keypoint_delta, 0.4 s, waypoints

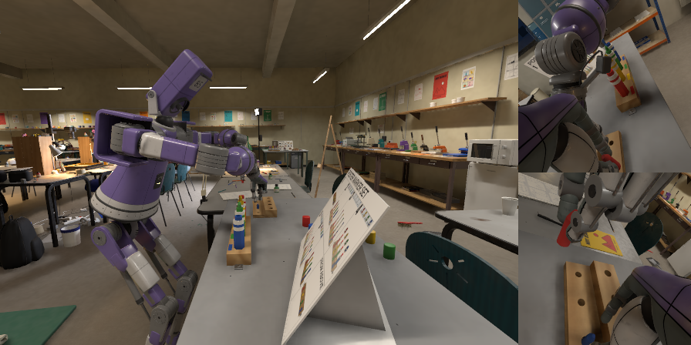R -12 294 1094, -1 100 -1, 52 1 85, 15, tips 15 26 124, 15 68 125, 6 44 74, -10 40 66. L -86 198 1148, 2 100 -5, -32 5 95, 1, tips 15 -34 125, 16 -57 126, 7 -44 66, -10 -42 59. Base. Camera 1181, 0 15 99, 100 1 0

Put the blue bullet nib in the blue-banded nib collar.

R499519500500500498505500506t500500500i500500500m500500500r500500500 L500500500501500495498500504t501493498i501508498m500500501r500500500 B500500500
